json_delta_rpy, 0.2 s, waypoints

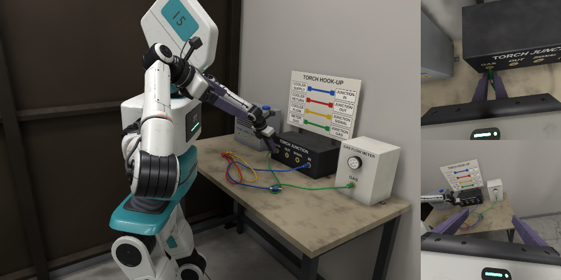R 292 -131 1285, 62 61 -50, 55 -79 -29, 128. L 430 568 891, 40 36 -84, 68 -74 0, 16. Base. Camera 411 -998 1470, -19 93 -33, 98 21 1

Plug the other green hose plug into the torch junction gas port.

{"right": {"position": {"x": 0.5, "y": 0.6, "z": -0.1}}, "left": {"position": {"x": 3.7, "y": 3.3, "z": 0.0}, "rotation": {"roll": 0.1, "pitch": -0.1, "yaw": -0.3}, "grip": 0.00}}
